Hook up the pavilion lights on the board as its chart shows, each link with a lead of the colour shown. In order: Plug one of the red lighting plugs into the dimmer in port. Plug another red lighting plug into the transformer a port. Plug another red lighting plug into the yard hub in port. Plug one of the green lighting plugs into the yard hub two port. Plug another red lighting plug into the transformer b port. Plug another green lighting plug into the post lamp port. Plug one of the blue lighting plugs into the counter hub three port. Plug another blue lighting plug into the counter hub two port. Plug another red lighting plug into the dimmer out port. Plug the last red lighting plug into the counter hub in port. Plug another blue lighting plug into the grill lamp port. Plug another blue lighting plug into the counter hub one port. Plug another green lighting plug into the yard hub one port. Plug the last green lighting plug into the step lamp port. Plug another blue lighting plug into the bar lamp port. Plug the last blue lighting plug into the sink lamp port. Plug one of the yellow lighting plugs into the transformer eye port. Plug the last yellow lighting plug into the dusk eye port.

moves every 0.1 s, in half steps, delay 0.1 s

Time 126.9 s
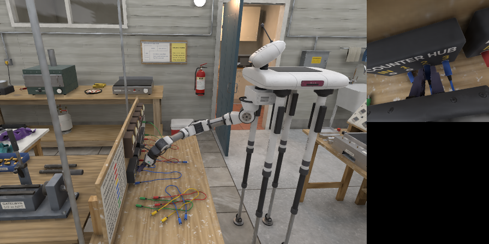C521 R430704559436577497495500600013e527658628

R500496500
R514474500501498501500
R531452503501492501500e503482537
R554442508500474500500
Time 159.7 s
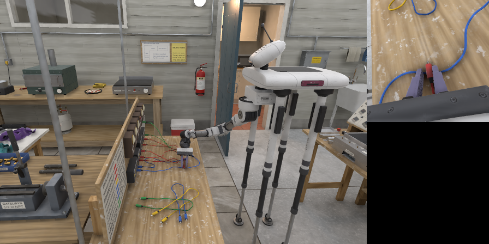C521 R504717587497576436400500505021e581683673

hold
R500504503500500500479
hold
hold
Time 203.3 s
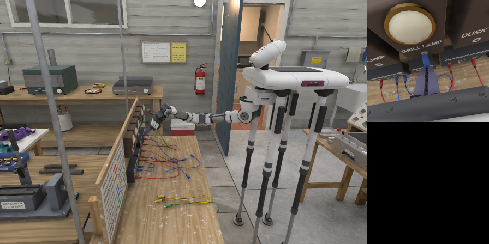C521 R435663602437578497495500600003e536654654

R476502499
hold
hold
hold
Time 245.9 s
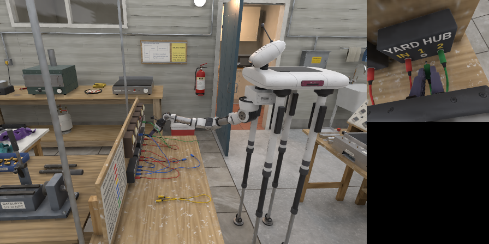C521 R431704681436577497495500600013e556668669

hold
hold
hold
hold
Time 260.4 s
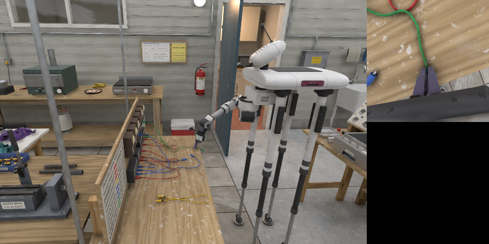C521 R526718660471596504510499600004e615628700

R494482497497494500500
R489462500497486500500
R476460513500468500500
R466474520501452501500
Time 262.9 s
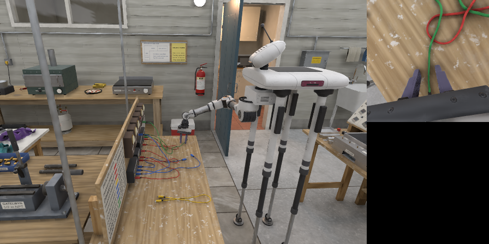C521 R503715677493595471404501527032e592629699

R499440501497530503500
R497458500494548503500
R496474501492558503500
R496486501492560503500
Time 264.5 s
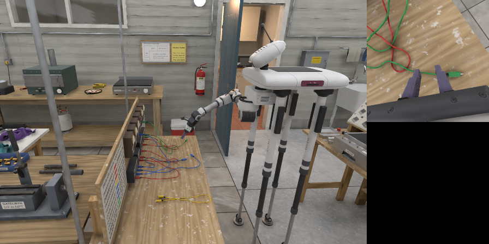C521 R501704680455588515531500595032e605618700

R503502508503562506500
R503500508503562506500
R504500507504560504500
R506500508504560504500
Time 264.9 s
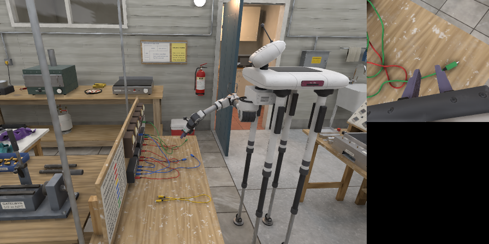C521 R502704682462585536568500573032e600627700

R507500507507562504500
R508502506507562504500
R507502504507562501500
R508502506507560501500
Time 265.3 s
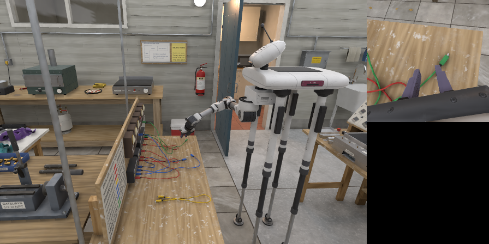C521 R503704683479582553593500537032e589634698

R510502504507560501500e439520482
R511502503506560500500e432490480
R510502501507560499500e428470479
R510504501507558499500e432466478
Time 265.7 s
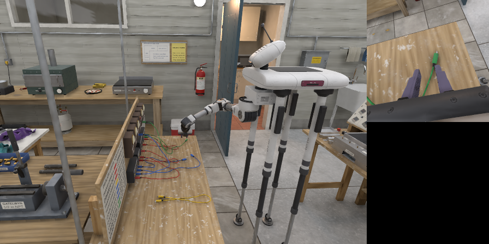C521 R505704684503579561600500495032e576633694

R508506500506550497500e445476479
R507504499504538499500e455480480
R504502499503520500500
hold
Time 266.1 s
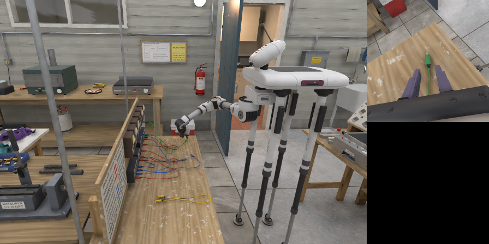C521 R507705684521576561595500468032e567629690

R500502500
hold
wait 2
R504510516500502500500
R510524533500504500500
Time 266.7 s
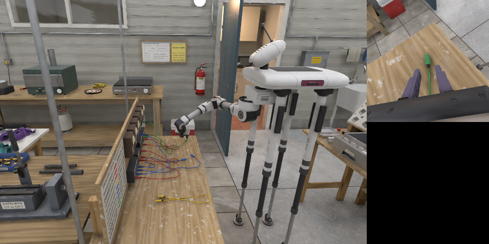C521 R507706685521576561595500468032e568629690

R514536545499506499500
R514540545500506500500
R510540535500504500500
R507536521
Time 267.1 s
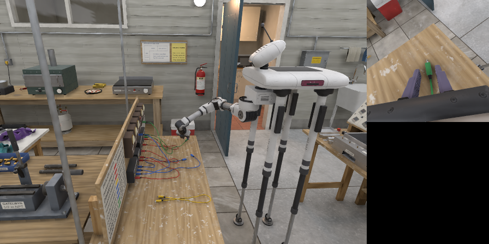C521 R510713694524576560593500464032e571633692

R503526508
R501516501
hold
R499506499
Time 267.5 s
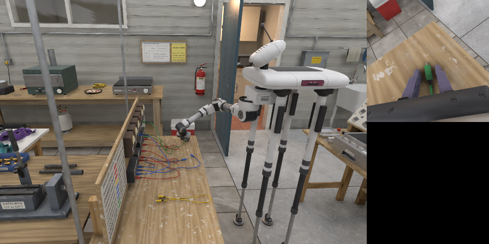C521 R510717695524576560593499464032e571634691

R499506499499500501468
hold
hold
hold
hold
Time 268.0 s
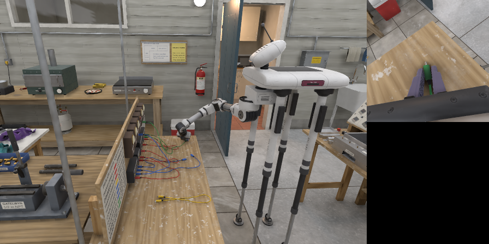C521 R510717694524576560593499464013e571634691

hold
hold
hold
R496476501501498501500
R490442501501492501500
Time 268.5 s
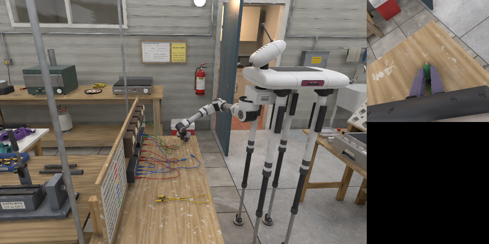C521 R510717694524577560593499464013e571634692

R473410501500476500500
R456400502500460500500
R442408502500446500500
R434424502500440500500
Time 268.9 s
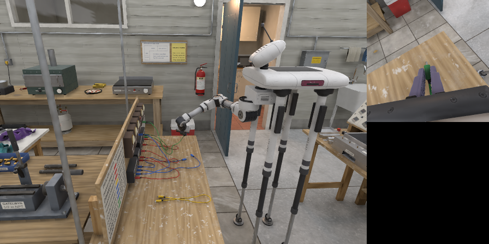C521 R503699695511577563599500483013e573620693

R431438499500436500500
R429448497501436501500
R431454496501436501500
R431454496500436503500
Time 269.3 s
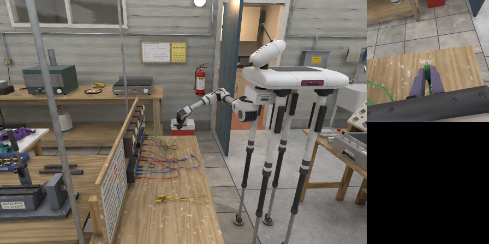C521 R489687695483577562596499528013e577611694

R432454494500436503500
R434454496500436503500
R434454493501436501500
R434454493500436500500e517480500
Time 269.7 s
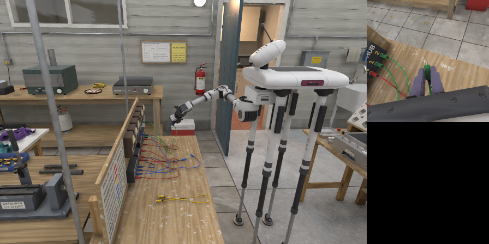C521 R475677694457577548574499568013e582607695

R434454490499436501500e510484499
R436452490500438503500
R438452492500438503500
R436454493500438503500
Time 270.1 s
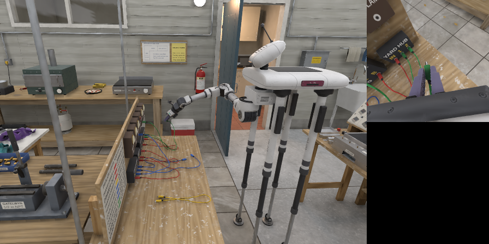C521 R462668691441577524537499593013e582604694

R428460493501440501500
R421466492501448501500
R409484492500466500500
R402500493
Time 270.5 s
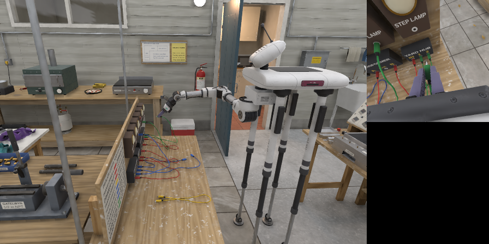C521 R446661690436577499498500600013e571612691

R414506493501496501500
R436506496
R466504500
hold
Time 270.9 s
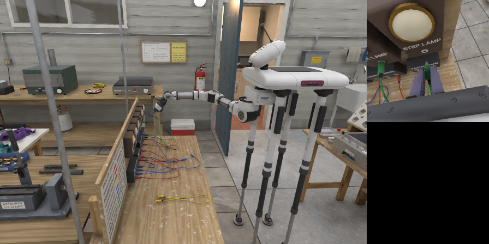C521 R431662688436577496494501600013e557616684

hold
hold
hold
hold
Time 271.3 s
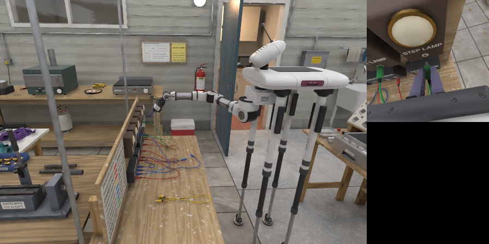C521 R430662688436577496495500600013e557616684

hold
hold
hold
hold
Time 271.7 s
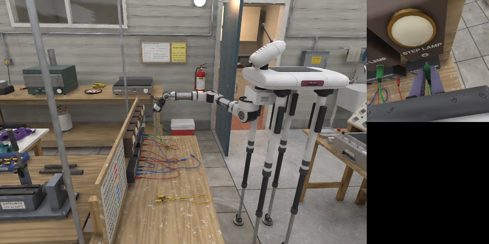C521 R430662688436577496495500600013e557616684

hold
hold
R492500500
R482500499
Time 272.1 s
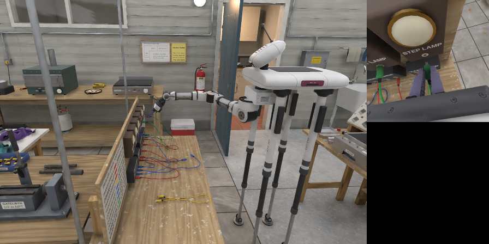C521 R430662689436577496495500600013e557616683

R477500497
R477500497
R480500500
R482502499
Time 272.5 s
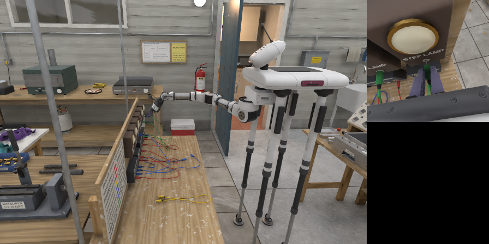C521 R426662688436577496494500600013e552617680

R479502499
R475504500
R477504500
R484504499
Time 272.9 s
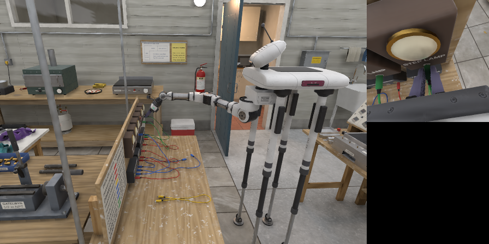C521 R423662688437578496494501600013e549618677

hold
R487502499
R494500500
R501500501
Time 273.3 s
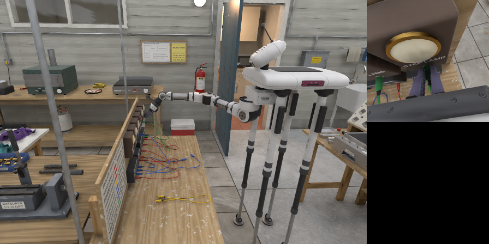C521 R423662688437578496494500600013e549618677

R503498500
hold
hold
hold
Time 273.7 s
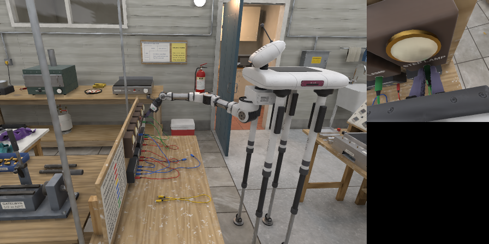C521 R423662688436577497495500600013e550618678

R499500499500500500519
R497500500
hold
R500498500
R516480499
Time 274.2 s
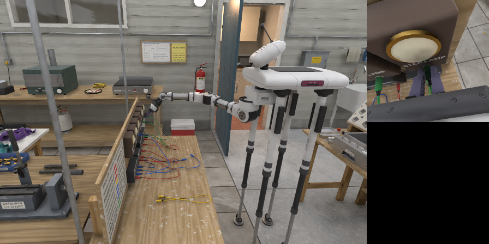C521 R423662688436577496495500600028e550618678

R540462497
R572464487
R595482476
R606496467499496499500
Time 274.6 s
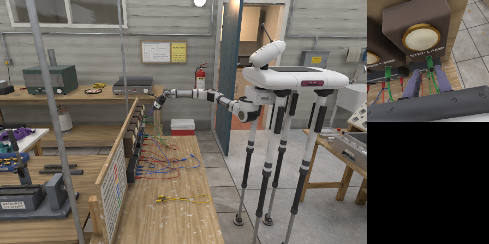C521 R436656686436577497495500600032e563611687

R607500463499490499500
R606510459500476500500
R600518453500460500500
R586528450499448499500
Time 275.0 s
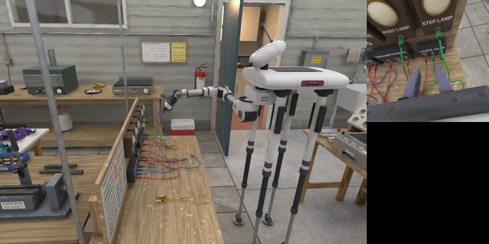C521 R458657677437576488480499598032e583610696

R573530449499440499500
R561534448500438500500
R552532448500438500500
R547532448500438500500
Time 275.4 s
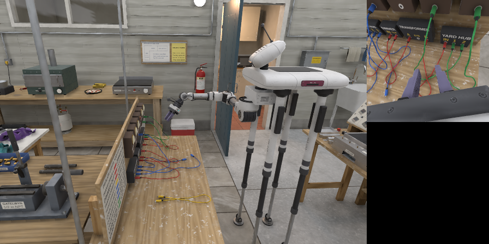C521 R471664667448577463441500581032e590623699

R542534449500438500500
R539534449500438500500
R539532449501438499500
R541532450501438499500
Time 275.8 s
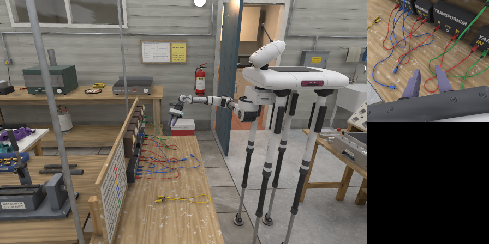C521 R480670656469577444412500548032e587632697

R541532450500438500500
R541534453500440500500
R542532455501440499500
R541532456501438499500
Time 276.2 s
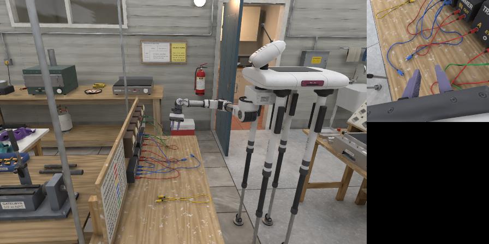C521 R488677647496577436400500506032e580637695

R541532456500438500500
R541532456500440500500
R542532457501440499500
R541532459501438499500
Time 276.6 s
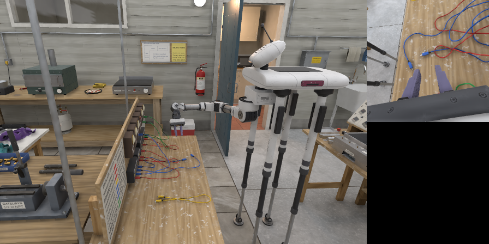C521 R497683638524577440407500463032e571639691

R541532462500438500500
R541532462500440500500
R541532462500440500500e455484477
R538532462501440501500e452464477
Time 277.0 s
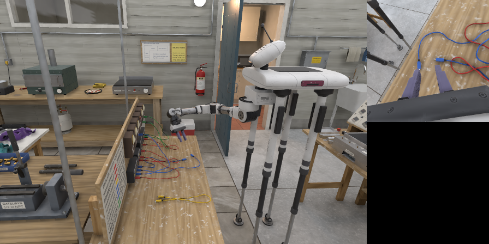C521 R506690630547576456432500427032e562640686

R534532463501440501500e448454473
R527532465500438500500e445468465
R518532465500438500500e438468455
R500532463501440501500e425462439
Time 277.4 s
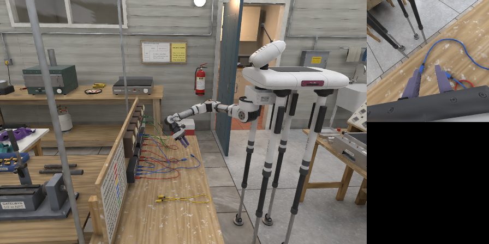C521 R511696623562576480470499405032e551632679

R477532463501440501500e418466424
R452532463501440501500e416490408
R435530463500444500500e421508398
R436524468500454500500
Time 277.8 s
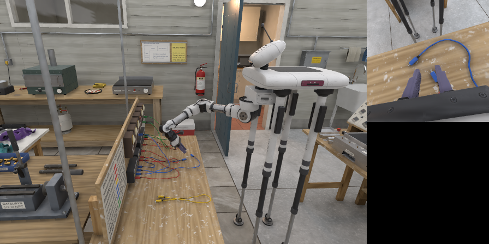C521 R503702615564576507511500401032e534629660

R449518477501466501500
R472510489500482503500
R490504496
hold
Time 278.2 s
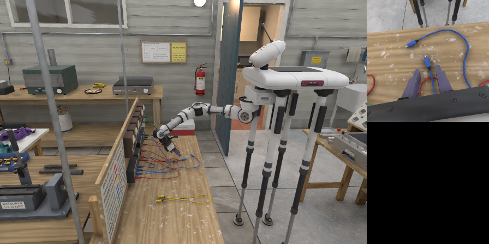C521 R496705612562576517527500404032e528630651

hold
R513512504500494500500
R525524508500488500500
R537536511500484500500
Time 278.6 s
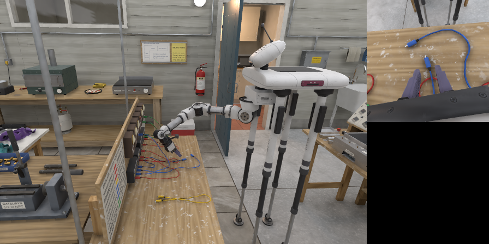C521 R498707613561577520531500405032e529631652

R538542513500482500500
R530542510
R517534506500494500500
R506524503
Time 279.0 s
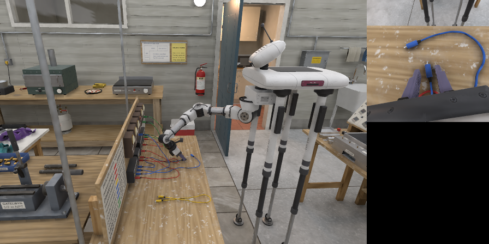C521 R504715615560576525539499408032e531634655

R501516501
R500508500
R500506500500500500468
hold
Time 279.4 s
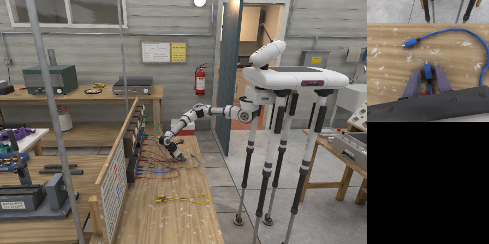C521 R504717615559576525539500408032e531635654

hold
hold
hold
hold
hold
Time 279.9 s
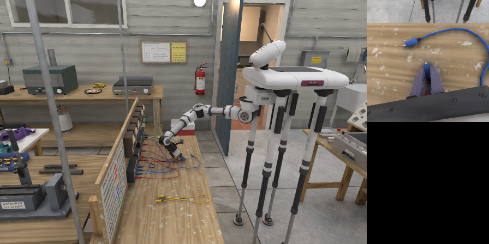C521 R504717615560576525539500408013e531635654

hold
R504476496499504501500
R508446494500508503500
R520420489500526506500
R532414479497546508500
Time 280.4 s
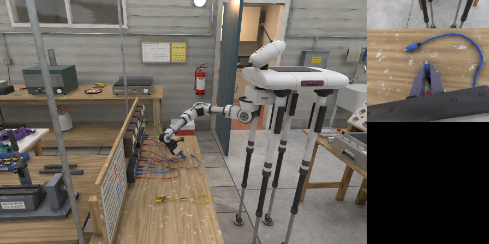C521 R506708614559578521532501405013e533630658

R528422472496558510500
R515436470499562510500
R499452470499562510500
R484462470499562510500
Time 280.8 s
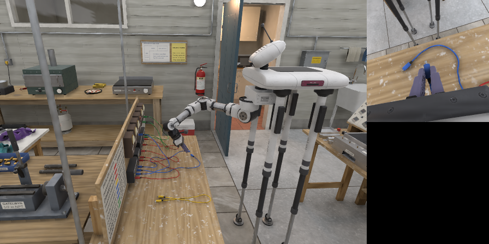C521 R510694608555583495490501400013e541624670

R476470470501562510500e526476525
R472474469503560508500
R470474470503560508500
R467476473504562507500
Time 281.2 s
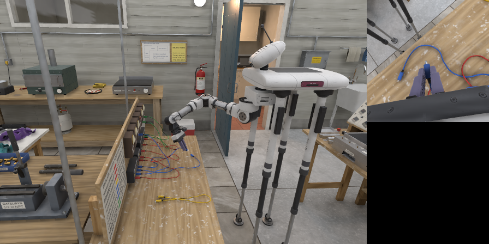C521 R504689601543587475449501414013e545619674

R467476473503562506500
R466476472503560506500
R466476475503562503500
R469476475503562500500
